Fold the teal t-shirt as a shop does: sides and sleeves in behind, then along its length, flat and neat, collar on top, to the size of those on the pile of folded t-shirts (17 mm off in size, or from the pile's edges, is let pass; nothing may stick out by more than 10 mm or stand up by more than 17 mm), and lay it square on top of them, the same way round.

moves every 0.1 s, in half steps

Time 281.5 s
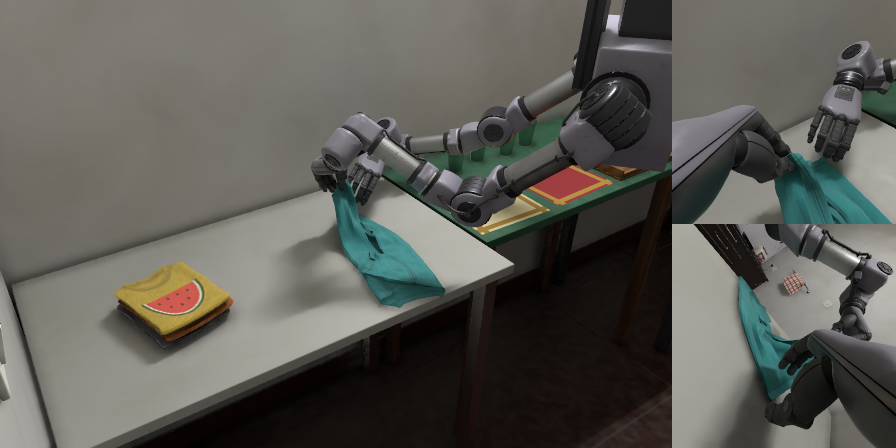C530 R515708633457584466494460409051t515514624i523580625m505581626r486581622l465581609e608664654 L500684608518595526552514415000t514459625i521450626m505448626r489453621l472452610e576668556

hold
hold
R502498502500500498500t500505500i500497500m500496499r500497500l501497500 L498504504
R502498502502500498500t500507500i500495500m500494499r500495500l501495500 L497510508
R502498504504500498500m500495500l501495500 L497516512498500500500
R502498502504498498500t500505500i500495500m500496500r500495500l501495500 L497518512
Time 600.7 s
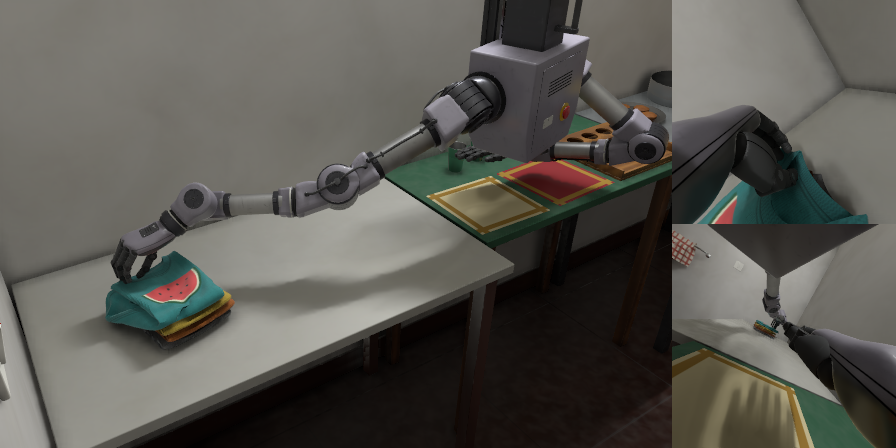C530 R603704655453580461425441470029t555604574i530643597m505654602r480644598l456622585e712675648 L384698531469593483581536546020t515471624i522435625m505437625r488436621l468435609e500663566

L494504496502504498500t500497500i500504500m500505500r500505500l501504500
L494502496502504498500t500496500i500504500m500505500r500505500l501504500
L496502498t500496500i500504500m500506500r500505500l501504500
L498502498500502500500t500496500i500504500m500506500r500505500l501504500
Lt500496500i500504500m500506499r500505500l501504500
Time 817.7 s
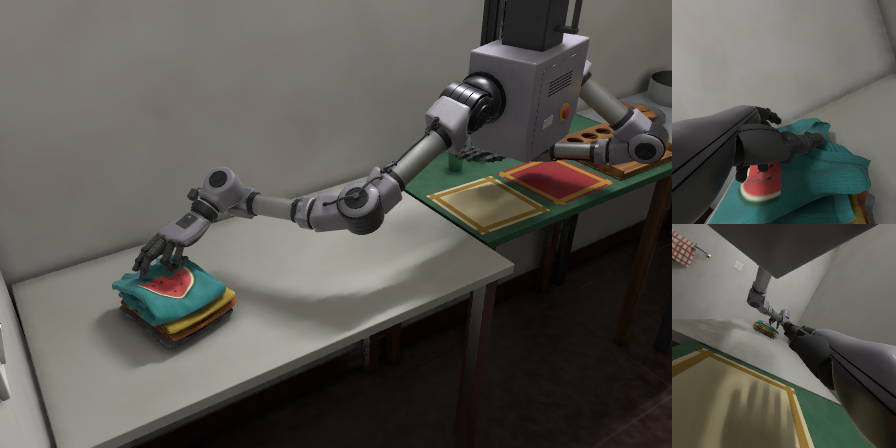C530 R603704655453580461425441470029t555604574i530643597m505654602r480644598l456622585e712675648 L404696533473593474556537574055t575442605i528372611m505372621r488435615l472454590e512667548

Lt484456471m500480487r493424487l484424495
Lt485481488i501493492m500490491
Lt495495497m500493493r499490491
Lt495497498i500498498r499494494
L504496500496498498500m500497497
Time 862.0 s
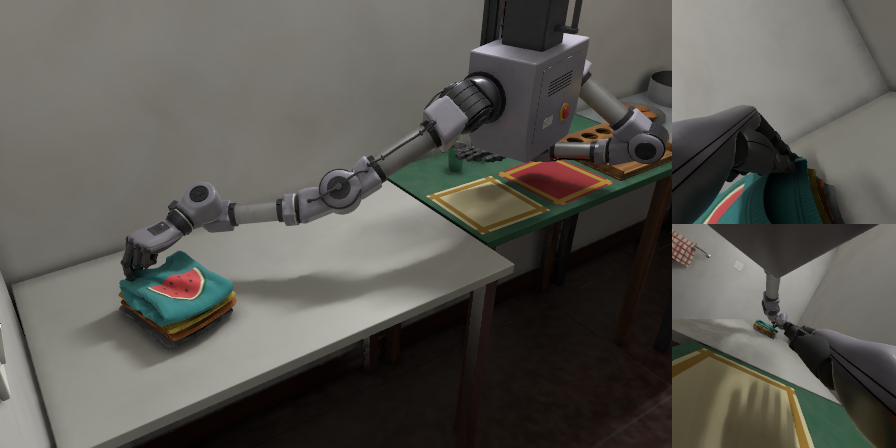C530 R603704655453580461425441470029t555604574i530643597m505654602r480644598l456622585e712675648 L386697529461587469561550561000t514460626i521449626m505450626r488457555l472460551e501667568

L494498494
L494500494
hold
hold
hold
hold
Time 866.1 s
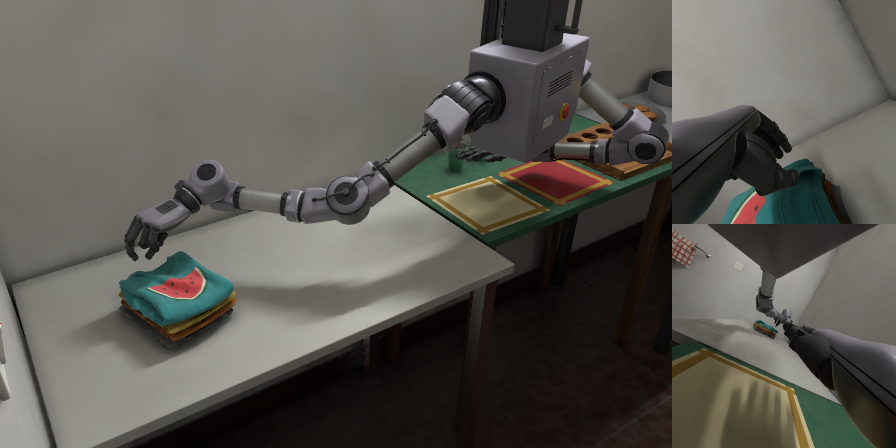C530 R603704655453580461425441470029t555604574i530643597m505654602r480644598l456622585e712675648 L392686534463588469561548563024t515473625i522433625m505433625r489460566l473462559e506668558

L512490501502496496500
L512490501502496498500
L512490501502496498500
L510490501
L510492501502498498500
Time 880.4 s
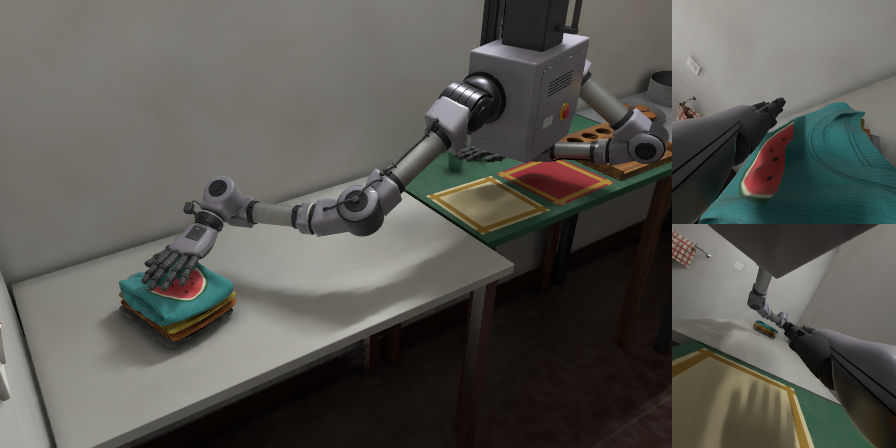C530 R603704655453580461425441470029t555604574i530643597m505654602r480644598l456622585e712675648 L412700524480592466536539585029t556396574i530357597m505347602r480354597l456378585e513670550

L494476494504494504500
L489472493506492506500
L489470491507490508500
L491466491507490508500
L491466491507488508500
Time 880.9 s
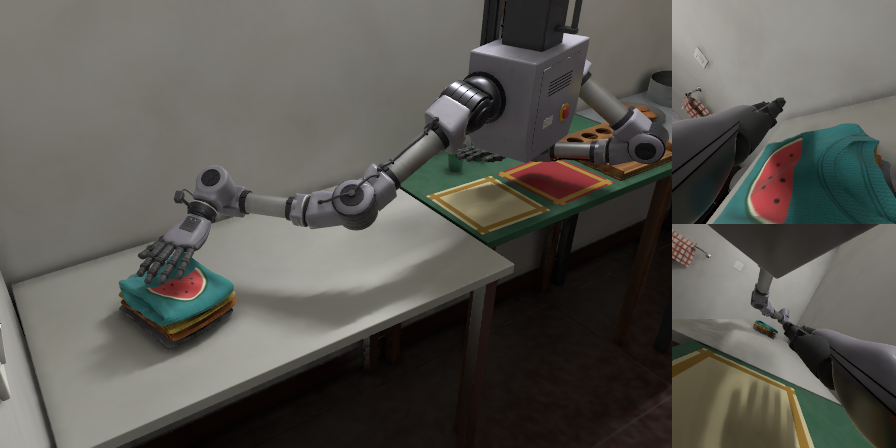C530 R603704655453580461425441470029t555604574i530643597m505654602r480644598l456622585e712675648 L409692522477593470527536590029t556396574i530357597m505347602r480354597l456378585e510667551

L491464489509488507500
L491464489511488507500
L493462486511488507500
L495460486511486507500
L495460486511486509500
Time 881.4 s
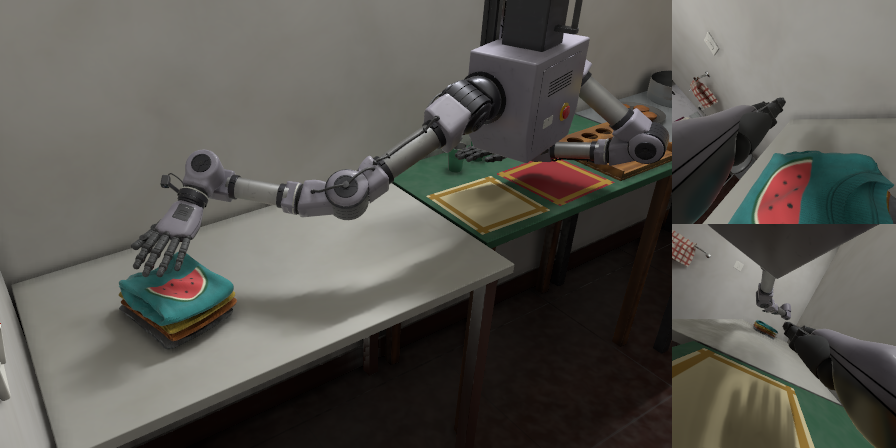C530 R603704655453580461425441470029t555604574i530643597m505654602r480644598l456622585e712675648 L407682519474593476513528595029t556396574i530357597m505347602r480354597l456378585e505662554

L497460486511486509500
L499460484513486509500
L501460484512486507500
L501462484514486507500
L503462484514484507500
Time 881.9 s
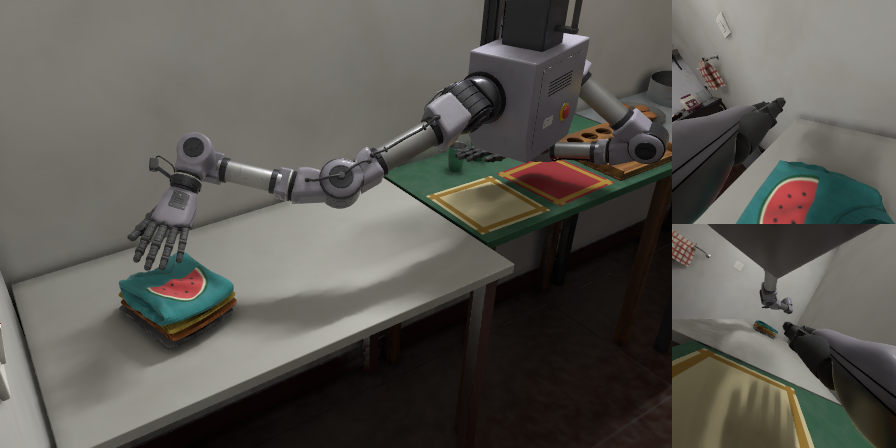C530 R603704655453580461425441470029t555604574i530643597m505654602r480644598l456622585e712675648 L407672515469594484500517599029t556396574i530357597m505347602r480354597l456378585e501656556

L505464482515484509500
L505466484514486507500
L507468484516486507500
L507468484516486507500
L509470483516486507500
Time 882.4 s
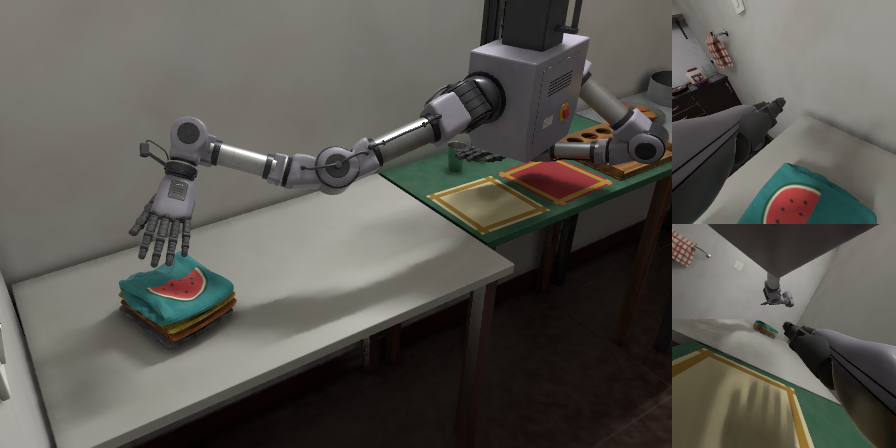C530 R603704655453580461425441470029t555604574i530643597m505654602r480644598l456622585e712675648 L408664511464593493486502599029t556396574i530357597m505347602r480354597l456378585e498649557

L511472483516486507500
L511474485516488505500
L511476485516488505500
L511478487516488505500
L513480487516488505500
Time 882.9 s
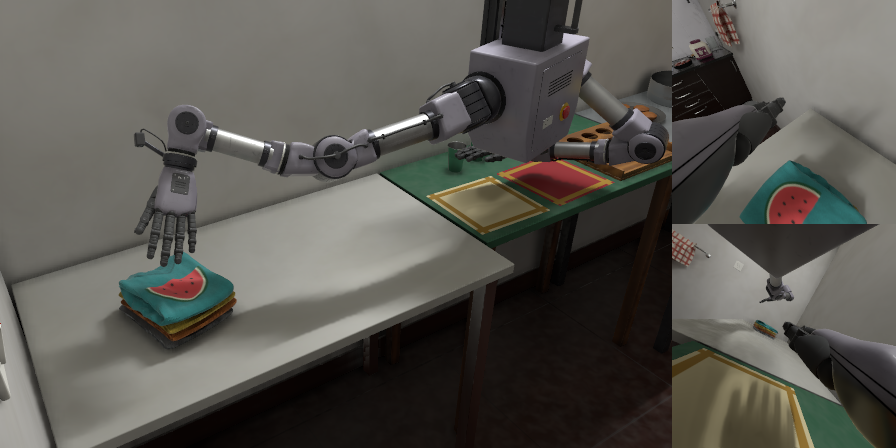C530 R603704655453580461425441470029t555604574i530643597m505654602r480644598l456622585e712675648 L411657508460591503475486596029t556396574i530357597m505347602r480354597l456378585e496642558

L515482487516490505500
L513484489516490505500
L513486491516490503500
L511488491516492503500
L511488491516492503500
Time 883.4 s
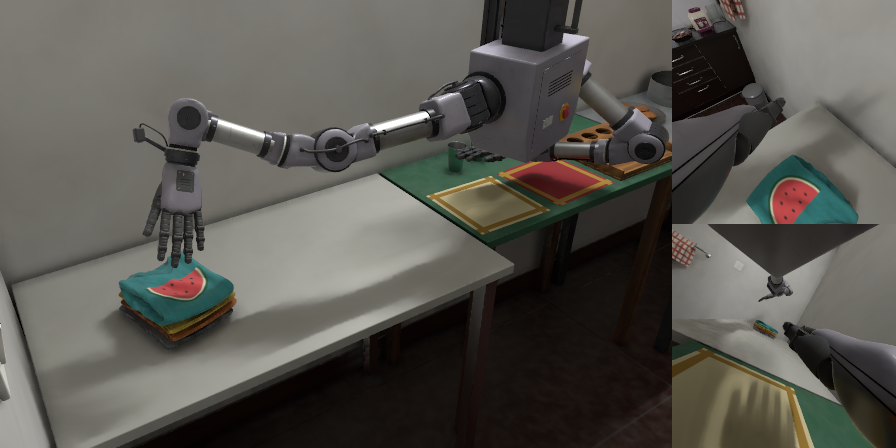C530 R603704655453580461425441470029t555604574i530643597m505654602r480644598l456622585e712675648 L414653506455589512468471590029t556396574i530357597m505347602r480354597l456378585e496636556

L513490491514492503500
L512490495514492501500
L512492495512494501500
L508494497512496503500
L510494493510496501500
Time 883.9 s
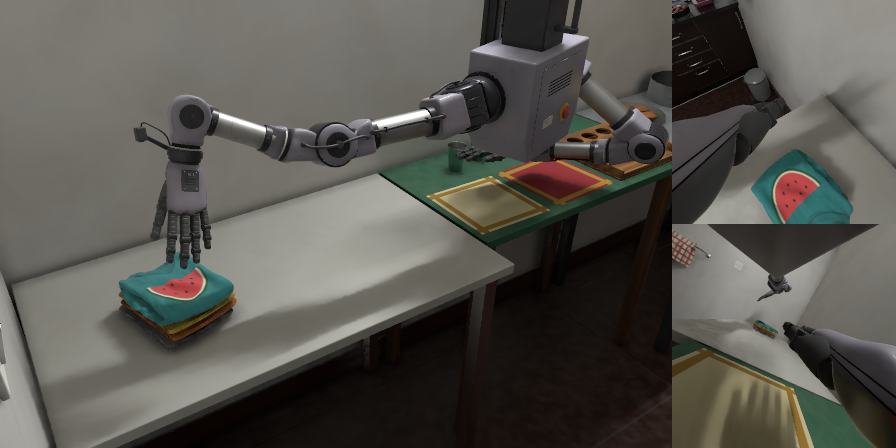C530 R603704655453580461425441470029t555604574i530643597m505654602r480644598l456622585e712675648 L417651504452586520463460584029t556396574i530357597m505347602r480354597l456378585e496632555

hold
L500498502502498500500
hold
hold
Lt520510498i499506507m500508508r500503503l501504505
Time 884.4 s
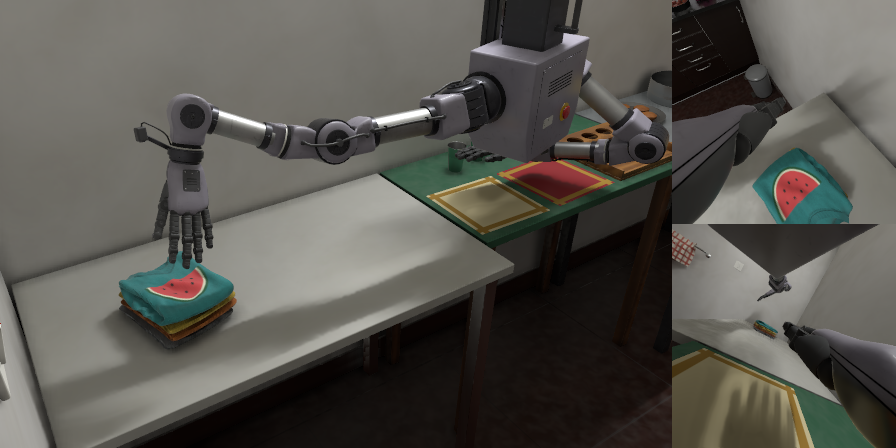C530 R603704655453580461425441470029t555604574i530643597m505654602r480644598l456622585e712675648 L417651504452585521462458583029t556396574i530357597m505347602r480354597l456378585e496630556

Lt529517496i499505507m500514513r501511512
Lt532521494i499505506m500514512r501513513l501504505
Lt530525492i498513511m500515511r501514512l501504505
Lt528528490i498513511m500516510r502515511l501505505
Lt524531488i498514510m500517509l502507507
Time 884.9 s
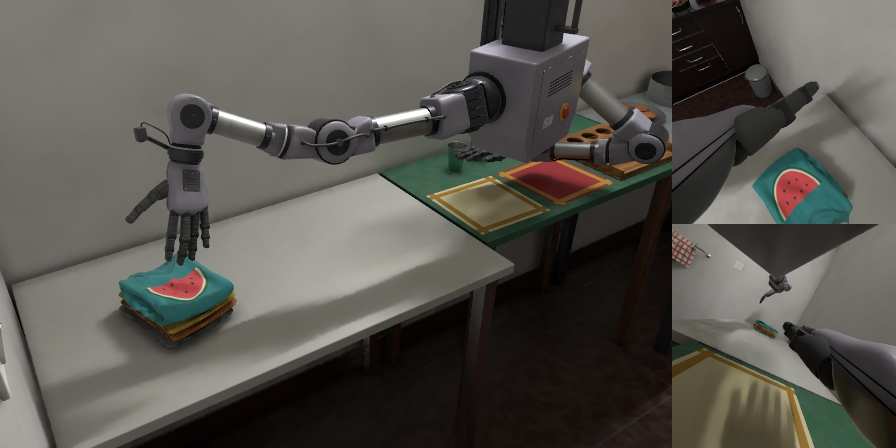C530 R603704655453580461425441470029t555604574i530643597m505654602r480644598l456622585e712675648 L417651504452585521462458583042t603431564i528375614m505372621r482377617l458386594e496630556

Lt520534486i498515509m500517507l502509507
Lt515535484i498515508m500518506l502509506
Lt510536483i499511505m500516504l501507505
Lt505533484i499507503m500512502l501505503
Lt501531484i500504501m500508500l501505503
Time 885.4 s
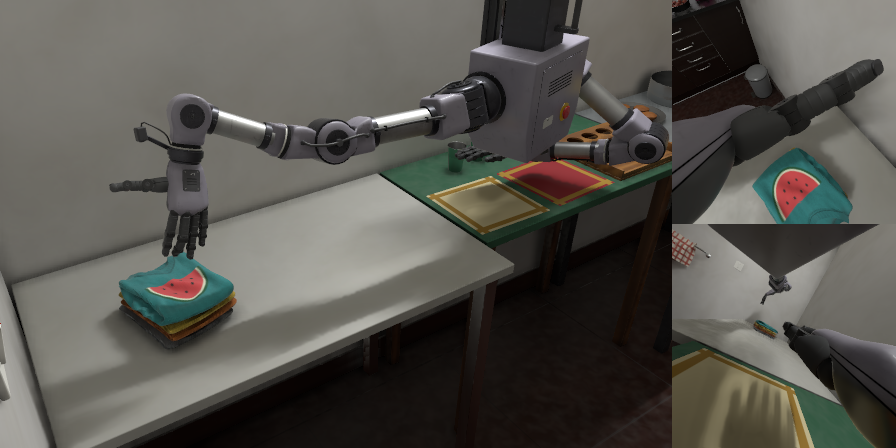C530 R603704655453580461425441470029t555604574i530643597m505654602r480644598l456622585e712675648 L417651504452585521462458583073t623483540i526394624m505396628r483380619l460398603e496630556

Li500503501m500506499l501506504
Lt500501500i500502500m500506499l501505503
Lt500485508i500505501m500506499l501506503
Lt498480510m500506499
Lt495474513i499506501m500505498
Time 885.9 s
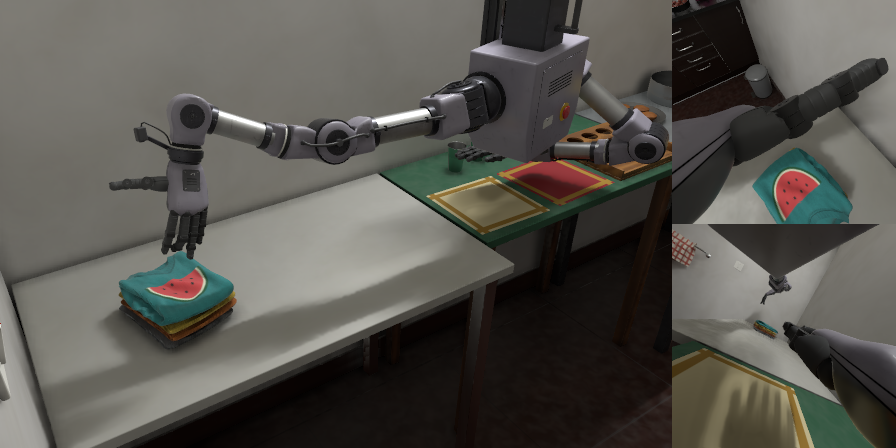C530 R603704655453580461425441470029t555604574i530643597m505654602r480644598l456622585e712675648 L417651504452585521462458583059t622477543i525400625m505406627r483380619l462405607e496630556

Lt490467516i500505500m500504498
Lt487469514i500505500
Lt489478510i500505500
Li500505500
hold
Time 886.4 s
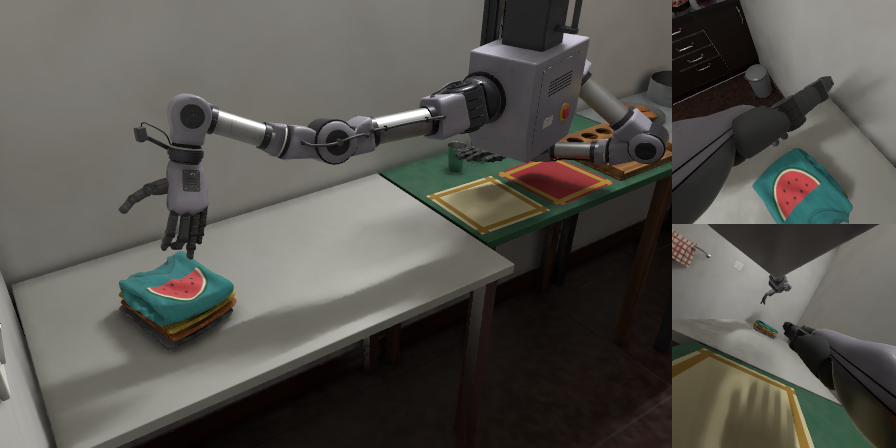C530 R603704655453580461425441470029t555604574i530643597m505654602r480644598l456622585e712675648 L417651504452585521462458583018t608442559i525409625m505409625r483380619l462405607e496630556

hold
Lr500496497
Lr500500499
hold
Lr500498499
hold
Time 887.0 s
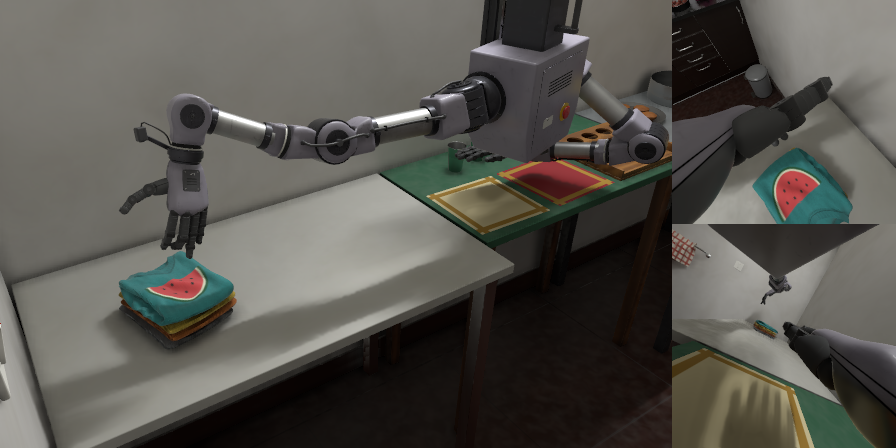C530 R603704655453580461425441470029t555604574i530643597m505654602r480644598l456622585e712675648 L417651504452585521462458583018t608442559i524409625m505409625r483381620l462405607e496630556

hold
Lr500500499
Lr500501500
Lr500503501
Lr501508503
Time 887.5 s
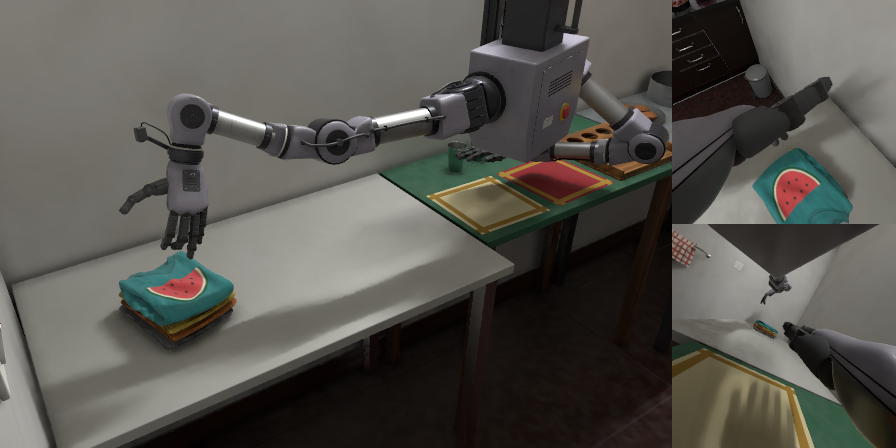C530 R603704655453580461425441470029t555604574i530643597m505654602r480644598l456622585e712675648 L417651504452585521462458583018t608442559i524409625m505409625r483381619l462405607e496630556

hold
Lr501507503
Lt507516493i500497500m500498500r500502499l500498499
Lt503509496r500504501
Lt498497501i500498500m500498500r500504500
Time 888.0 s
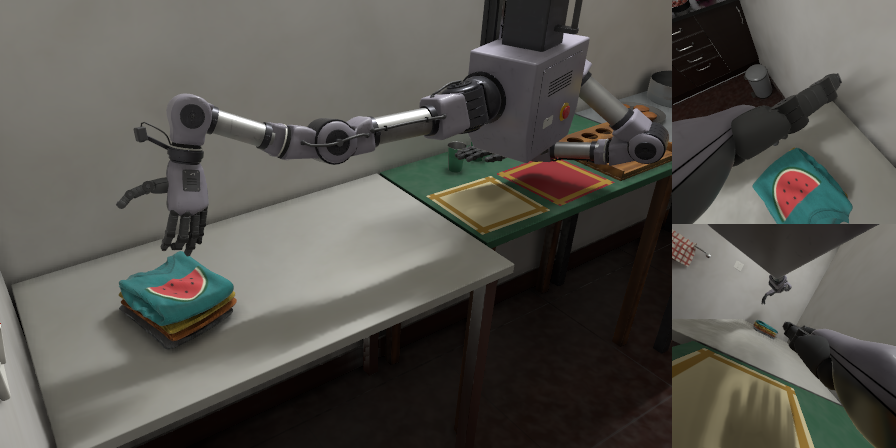C530 R603704655453580461425441470029t555604574i530643597m505654602r480644598l456622585e712675648 L417651504452585521462458583029t612451555i525407626m505407625r484391622l462406607e496630556

Lt494489504r501507501
hold
Lr501506500
Lr500506500
Lr500506500
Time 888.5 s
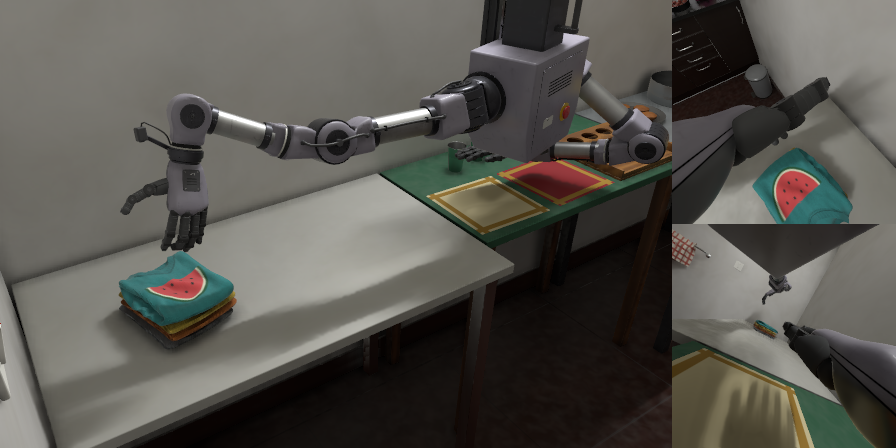C530 R603704655453580461425441470029t555604574i530643597m505654602r480644598l456622585e712675648 L417651504452585521462458583019t607441559i525407626m505407625r485401623l462406607e496630556

Lt499499500r500505499
Lr500505499
hold
Lr500501500
hold
Lt499500501
L498504498496504500500
L494506498492506501500t499499500
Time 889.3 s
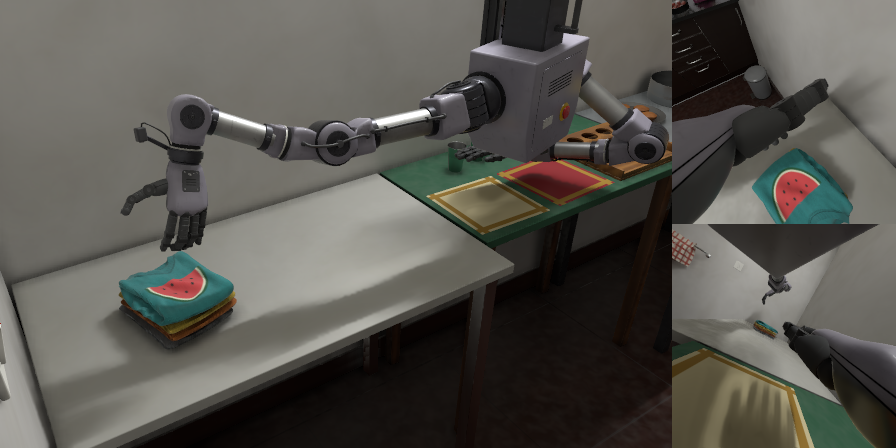C530 R603704655453580461425441470029t555604574i530643597m505654602r480644598l456622585e712675648 L417651504453586520464460584018t605440560i525407626m505407625r485406622l462405607e496631555

L492508499490508501500
L488508501490510501500
L486508501490512499500t499500500
L484510501490512499500
L484512501488514499500
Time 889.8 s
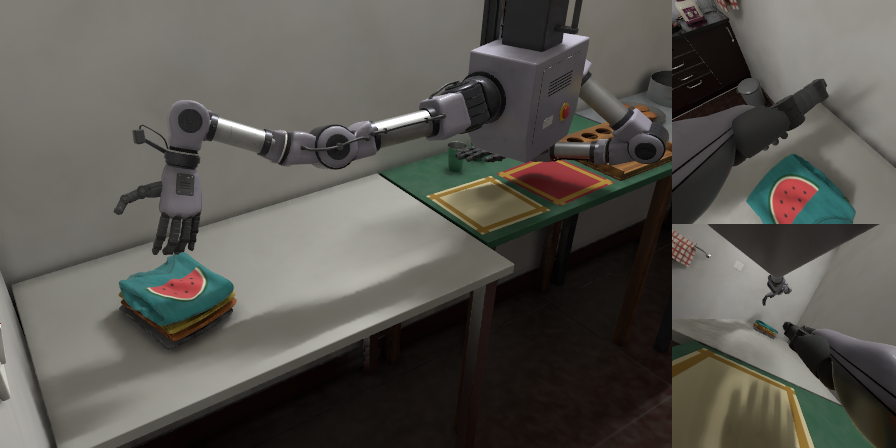C530 R603704655453580461425441470029t555604574i530643597m505654602r480644598l456622585e712675648 L414654504455588517472468591017t604439560i525407626m505407625r485406622l462405607e496634555

L484514501486514499500t499499501
L484514501486514501500
L482514503486516499500
L482516503486516499500
L482518505486518499500
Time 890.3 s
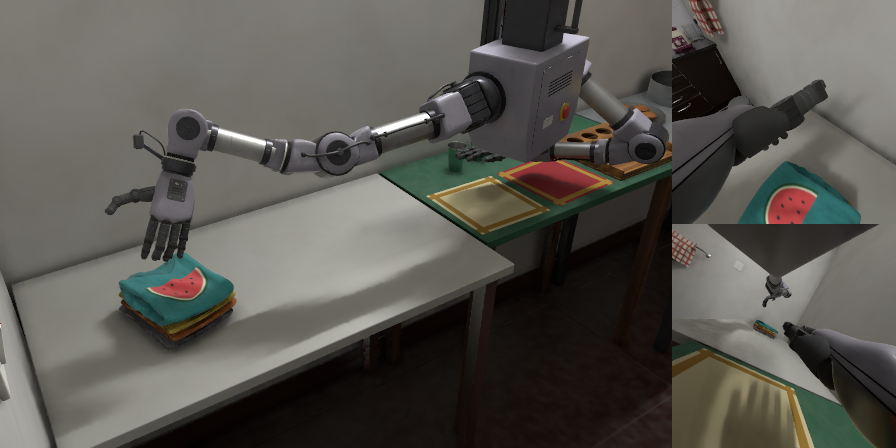C530 R603704655453580461425441470029t555604574i530643597m505654602r480644598l456622585e712675648 L409658505458590512485480597016t603438560i525407626m505407625r485406622l462405607e497638555

L484518503486518499500
L484518503484518497500
L482520505484518497500
L482522507486518497500
L484522507486518497500
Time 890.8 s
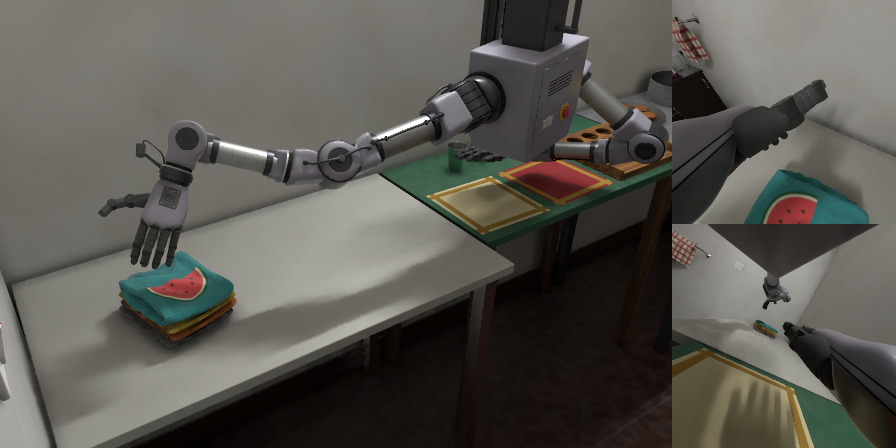C530 R603704655453580461425441470029t555604574i530643597m505654602r480644598l456622585e712675648 L405663506462592506501494600016t603438560i525407626m505407625r485406622l462405607e499643554

L484522507486520497500
L484524507486520495500
L486526507486520495500
L487526509486520495500
L488526507484520495500
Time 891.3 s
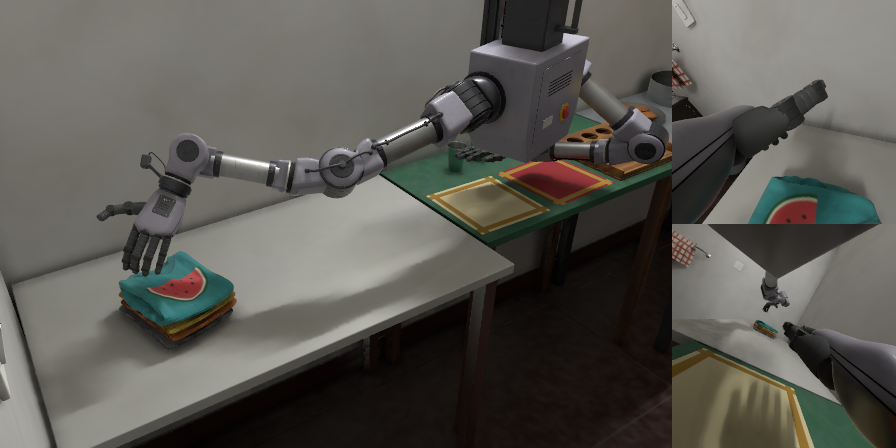C530 R603704655453580461425441470029t555604574i530643597m505654602r480644598l456622585e712675648 L402670507467594500519507598016t603438560i525407626m505407625r485406622l462405607e500648553

L489528509486520495500
L491528509488520495500
L493528509488518495500
L492526507488518495500
L493528509488518495500
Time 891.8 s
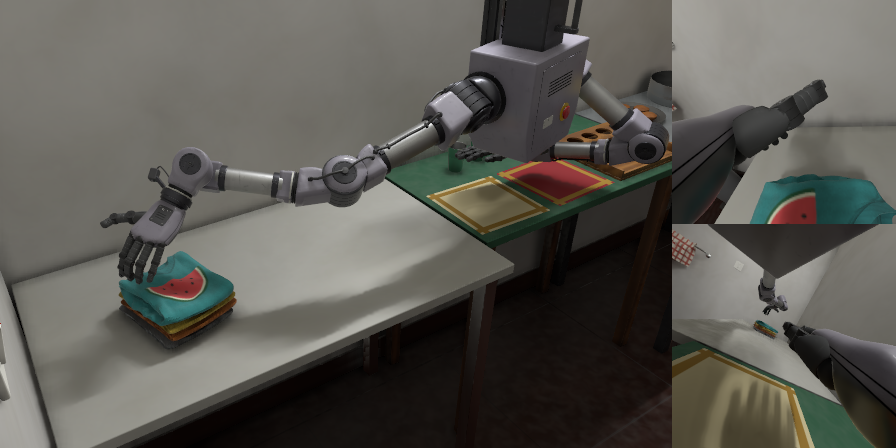C530 R603704655453580461425441470029t555604574i530643597m505654602r480644598l456622585e712675648 L400677509471596494536517592016t603438560i525407626m505407625r485406622l462405607e503652551

L493528509490518495500
L495530508490518495500
L497528508490516495500
L499526508490516495500
L498526506492514495500
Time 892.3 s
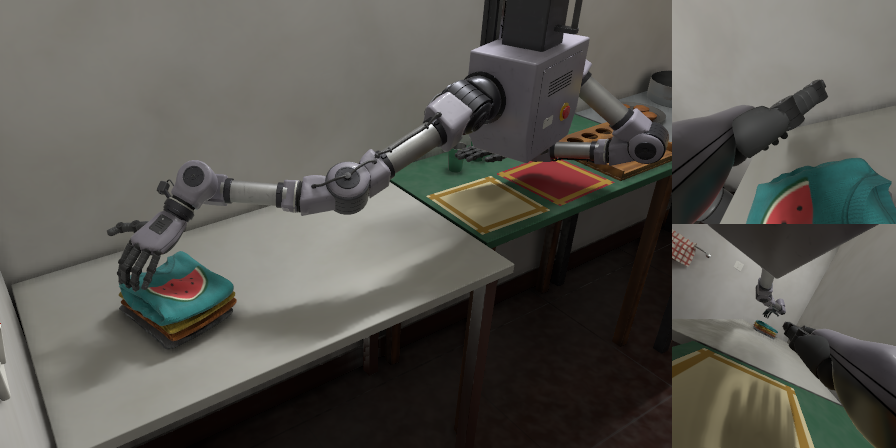C530 R603704655453580461425441470029t555604574i530643597m505654602r480644598l456622585e712675648 L399684511475596488550523583016t603438560i525407626m505407625r485406622l462405607e505655549

L498524506492514495500
L498522506494514496500
L500520506494512496500
L500520504494510496500
L500516502498506498500
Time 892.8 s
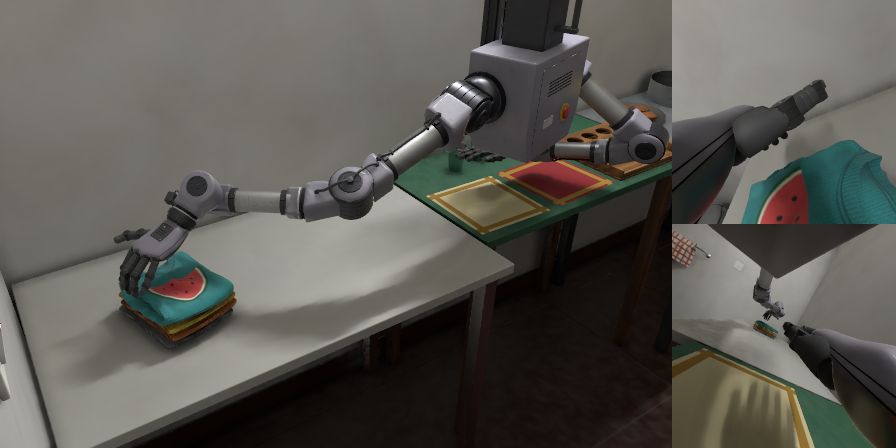C530 R603704655453580461425441470029t555604574i530643597m505654602r480644598l456622585e712675648 L399690512477596485560526576016t603438560i525407626m505407625r485406622l462405607e507657547

L498512498
L498508496500502500500
L498512496
L500514496502502500500
L500516498502504498500
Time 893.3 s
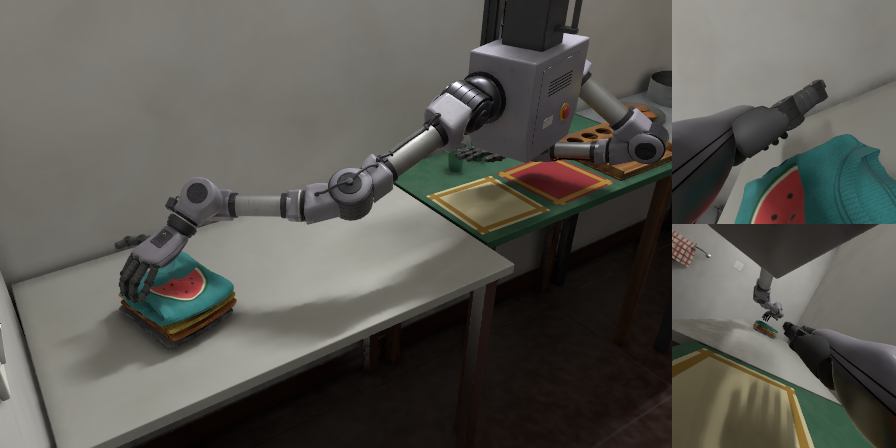C530 R603704655453580461425441470029t555604574i530643597m505654602r480644598l456622585e712675648 L399693512477596487561525575016t603438560i525407626m505407625r485406622l462405607e507658548

L500516496
L498518498500502500500
L498518500
L500520500
L500520500
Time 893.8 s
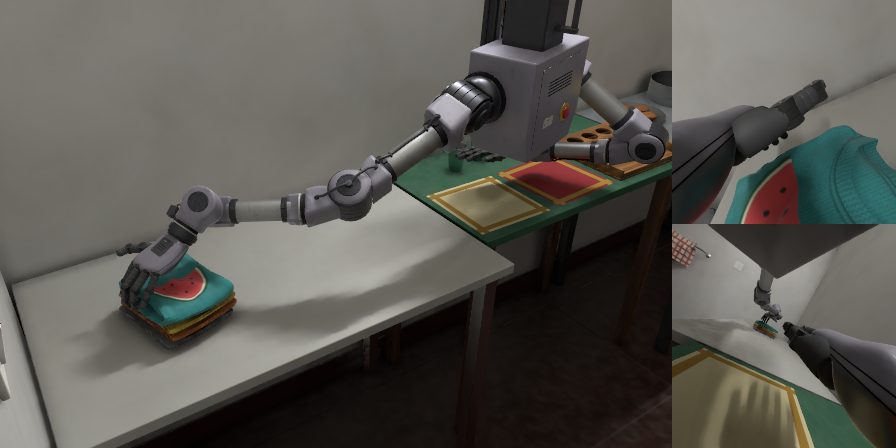C530 R603704655453580461425441470029t555604574i530643597m505654602r480644598l456622585e712675648 L399698511477597487563525574016t603438560i525407626m505407625r485406622l462405607e507660550

L500518500
L500518500
L500516502
L502516502
L502512500
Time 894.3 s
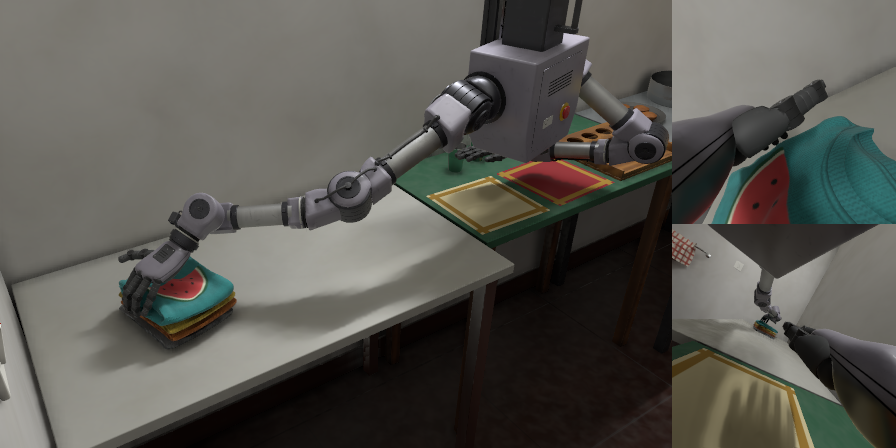C530 R603704655453580461425441470029t555604574i530643597m505654602r480644598l456622585e712675648 L399702512477597487563525574016t603438560i525407626m505407625r485406622l462405607e507662552

hold
L500502500
hold
hold
L500502500
L502502502
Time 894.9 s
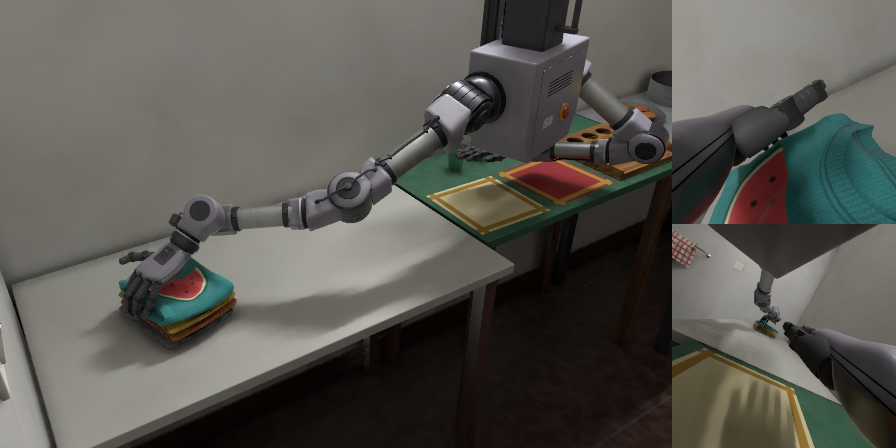C530 R603704655453580461425441470029t555604574i530643597m505654602r480644598l456622585e712675648 L399703512477597487563525574016t603438560i525407626m505407625r485406622l462405607e507662552

L502504504
hold
L502502504
L504500506
L506500506
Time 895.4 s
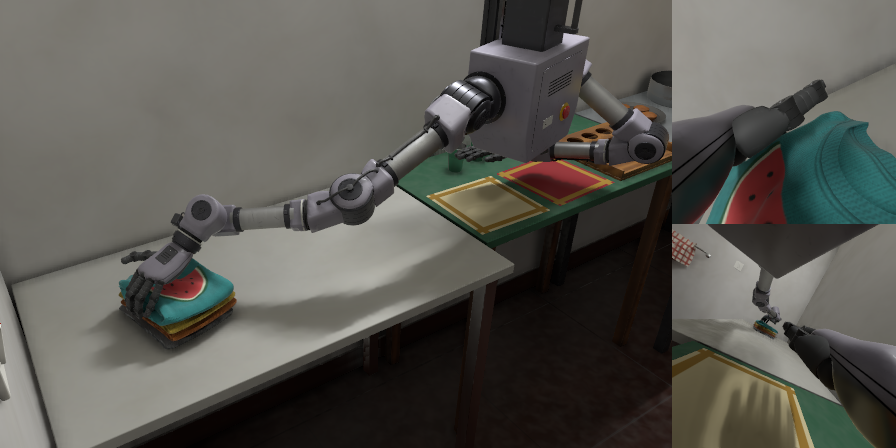C530 R603704655453580461425441470029t555604574i530643597m505654602r480644598l456622585e712675648 L400703513477596487562525574016t603438560i525407626m505407625r485406622l462405607e508663550

L506500504
L504500506
L504500506
L504502506
L504500506
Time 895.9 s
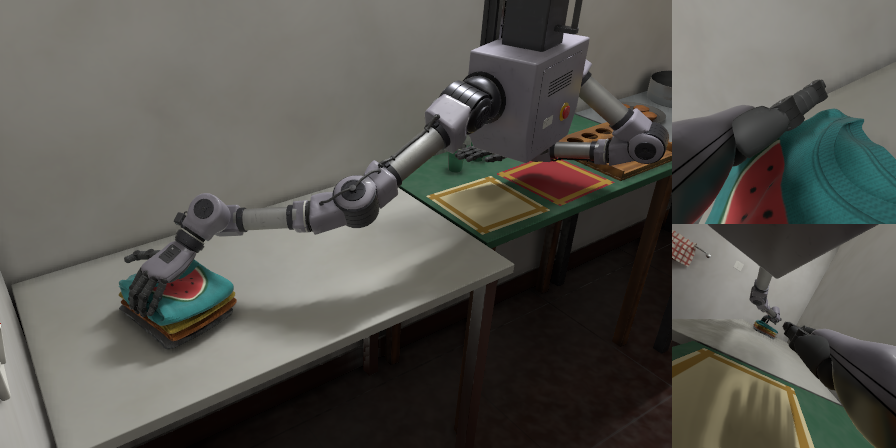C530 R603704655453580461425441470029t555604574i530643597m505654602r480644598l456622585e712675648 L401703514477596487562525574016t603438560i525407626m505407625r485406622l462405607e510663547

L504500506
L504500506
L504500506
L504500504
L504500504
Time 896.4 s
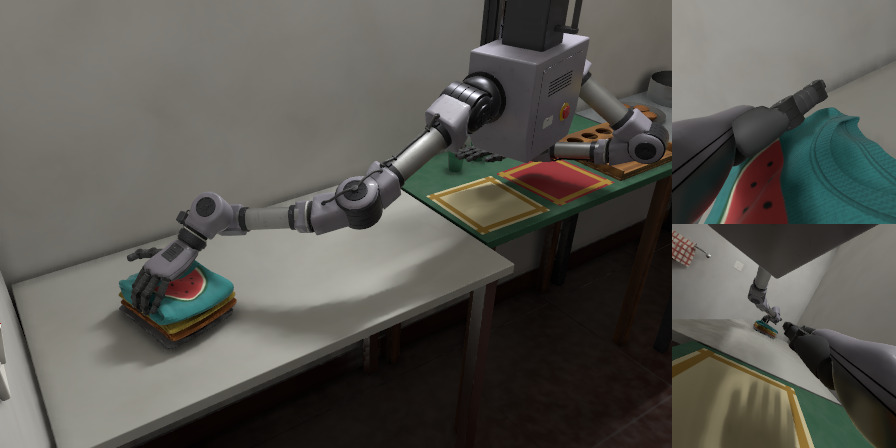C530 R603704655453580461425441470029t555604574i530643597m505654602r480644598l456622585e712675648 L402703515477596487563525574016t603438560i525407625m505407625r485406622l462405607e512662545

L504500504
hold
hold
L500500502
hold
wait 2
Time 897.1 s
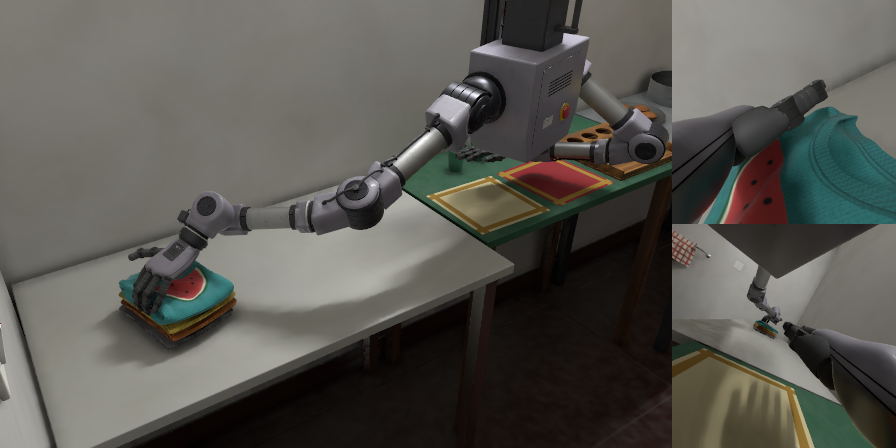C530 R603704655453580461425441470029t555604574i530643597m505654602r480644598l456622585e712675648 L403703516477597487563525574016t603438560i525407625m505406625r485406622l462405607e512661544

L496500494
L493500488
L491500487
L489500489
L489500491500502500500
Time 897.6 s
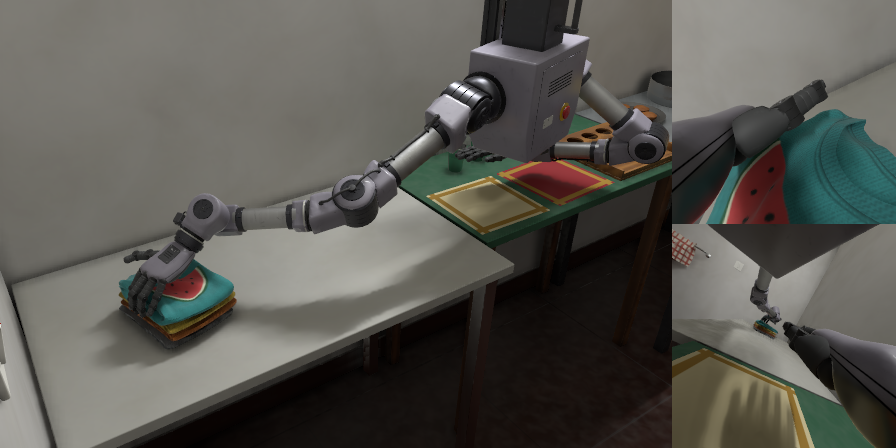C530 R603704655453580461425441470029t555604574i530643597m505654602r480644598l456622585e712675648 L400703513478597487563524574016t603438560i525407625m505407625r485406622l462405607e510662548

L489500493
L490500497
L488500501
L486500503500502500500
L486500507
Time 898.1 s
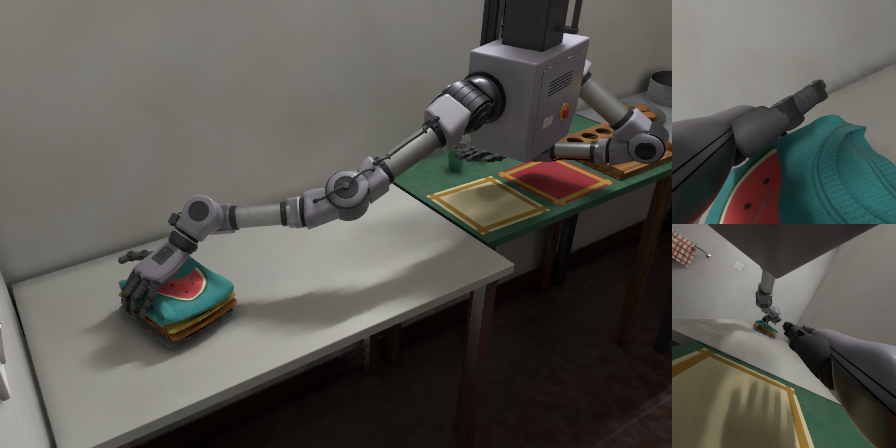C530 R603704655453580461425441470029t555604574i530643597m505654602r480644598l456622585e712675648 L397703513478597488564524573016t603438560i525407625m505407625r485406622l462405607e505663554

L487500511500502500500
L485500515
L483502517500502500500
L485500517
L487500517
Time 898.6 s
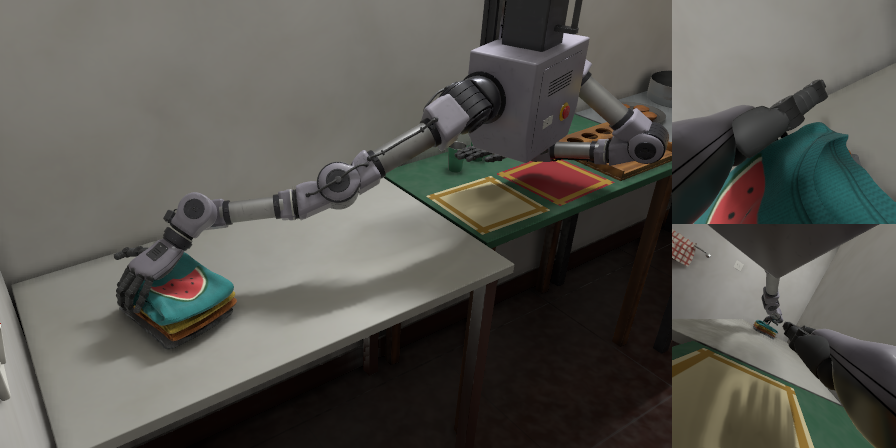C530 R603704655453580461425441470029t555604574i530643597m505654602r480644598l456622585e712675648 L394703517478597488565524572016t603438560i525407625m505407625r485406622l462405607e500661563

L489500517
L495500512
L501500508500502500500
L506500504
L508500505
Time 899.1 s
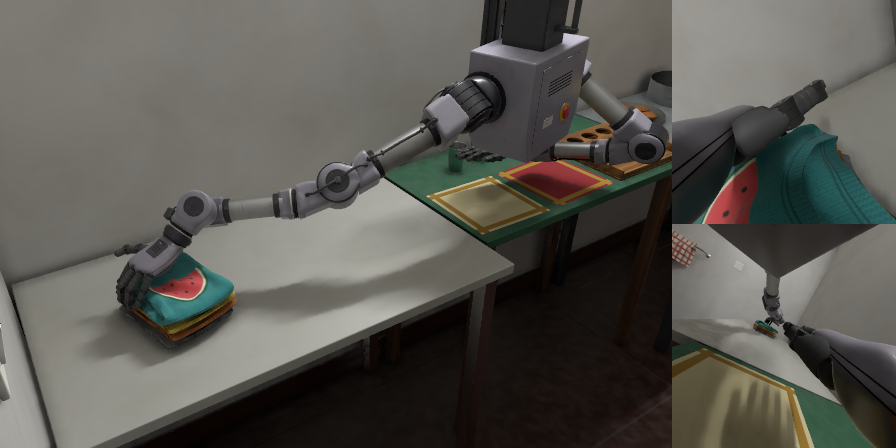C530 R603704655453580461425441470029t555604574i530643597m505654602r480644598l456622585e712675648 L393703520477597488566524572016t603438560i525407625m505407625r485406622l462405607e500661564

L507500508
L507500508
L507500508
L507500508
L505500508
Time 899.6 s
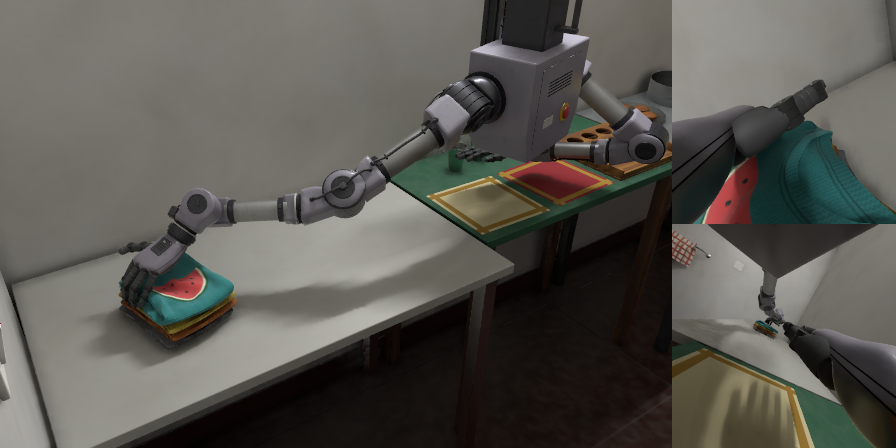C530 R603704655453580461425441470029t555604574i530643597m505654602r480644598l456622585e712675648 L395703522477597488566524572016t603438560i525407625m505407625r485406622l462405607e503664559

L504500506500500500500
hold
hold
L494500494
L489500489
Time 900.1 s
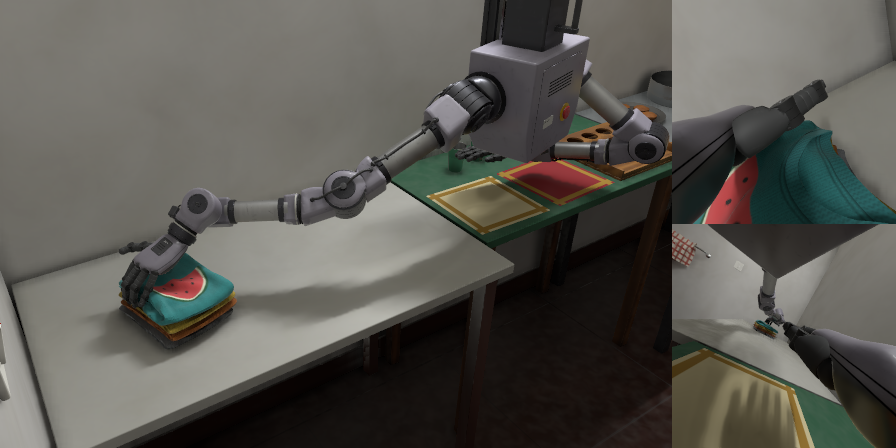C530 R604704655453580461425441470029t555604574i530643597m505654602r480644598l456622585e712675648 L395703521477597488566524572016t603438560i525407625m505407625r485406622l462405607e504664559

L485498487
L487500487
L495500488
L501502490498498498500
L507500489
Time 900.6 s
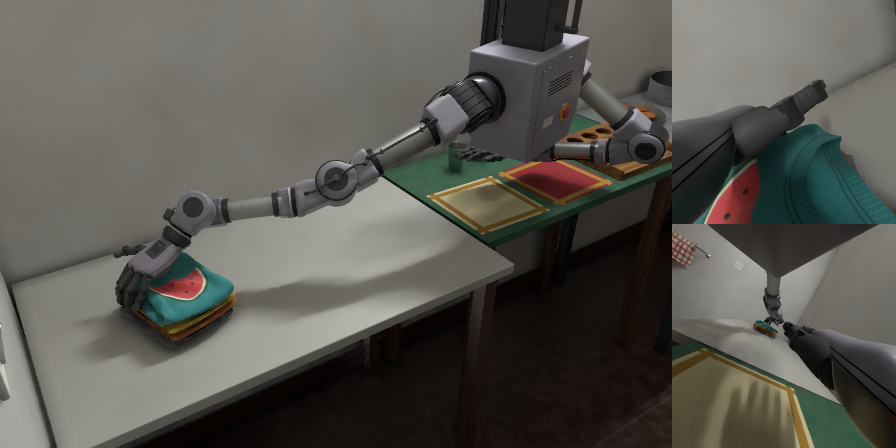C530 R604704655453580461425441470029t555604574i530643597m505654602r480644598l456622585e712675648 L393703518478597488565524572016t603438560i525407625m505407625r485406622l462405607e499660565

L507500489498498496500
L509500487498498496500
L507498488498498496500
L511500485498498496500
L513500483500498496500
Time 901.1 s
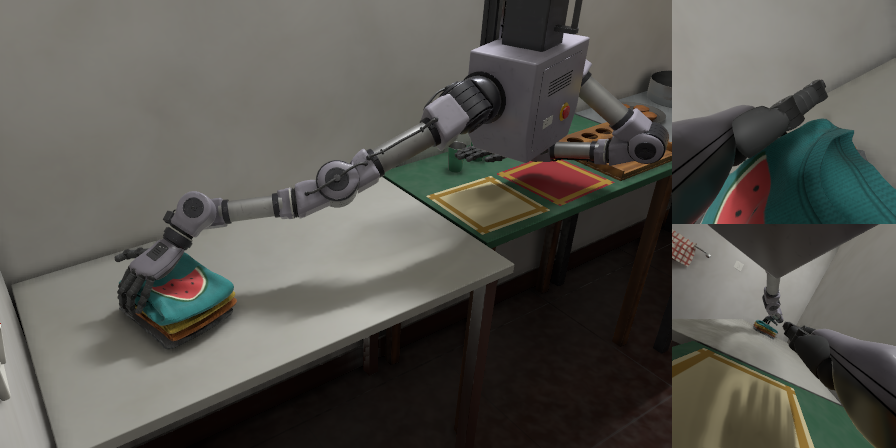C530 R603704655453580461425441470029t555604574i530643597m505654602r480644598l456622585e712675648 L396703515482597486565523573016t603438560i525407625m505407625r485406622l462405607e499660563

L517500483500498496500
L517498481498498496500
L519500483498498496500
L519500483
L521500481500498498500
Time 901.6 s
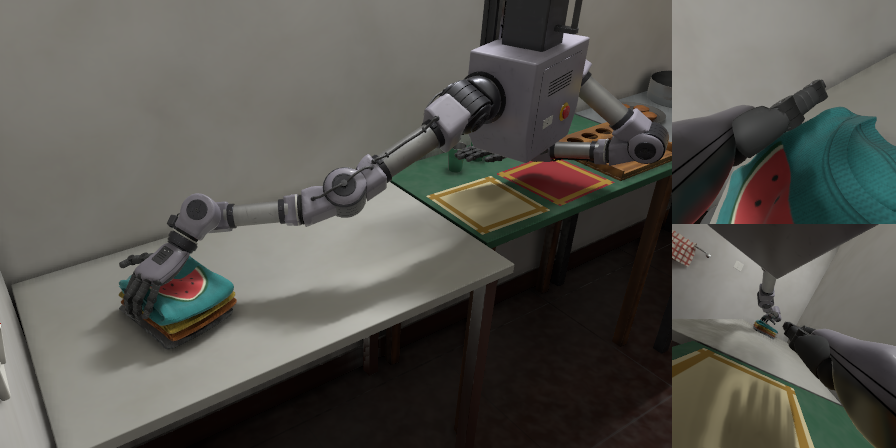C530 R603704655453580461425441470029t555604574i530643597m505654602r480644598l456622585e712675648 L400703510484598484564522573016t603438560i525407625m505407625r485406622l462405607e504662556

L521500483500498496500
L521498483498498496500
L521498487498498496500
L519500487
L517500489
